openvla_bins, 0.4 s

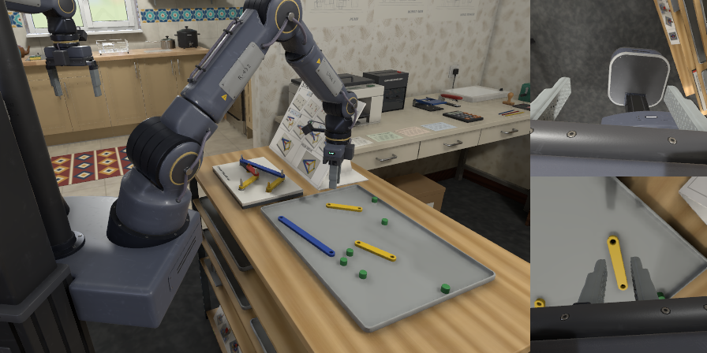R 195 15 1023, 2 91 42, 40 -40 83, 27. L -529 -240 1027, 2 91 42, 99 4 -14, 110. Base. Camera 536, -2 -91 -42

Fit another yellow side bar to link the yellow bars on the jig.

141 152 130 128 111 120 63 128 128 128 128 128 128 255 128 128 128
